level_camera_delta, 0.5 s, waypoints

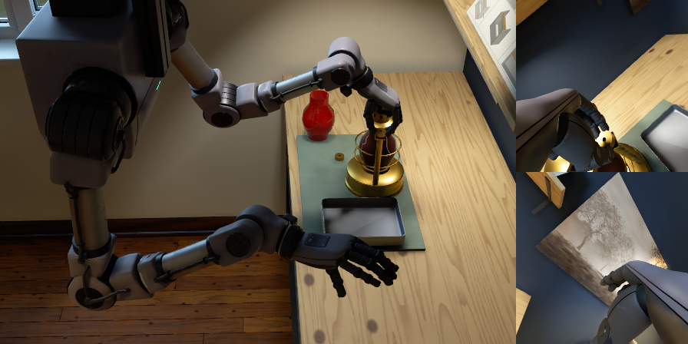R 172 929 851, 61 72 -32, 70 -69 -20, 96, tips 15 -12 123, 26 105 124, 5 106 125, -16 106 122, -40 102 103. L 286 997 1424, -1 100 -1, -99 0 13, 19, tips 15 -30 124, 22 -65 125, 5 -64 125, -12 -41 59, -27 -38 54. Base. Camera 1230, -1 62 78, 100 2 0

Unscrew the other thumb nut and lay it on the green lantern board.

R500500500500500500500 L501500499501511499503t500501500i500498500m500499500r500500501l500501500 B500500500
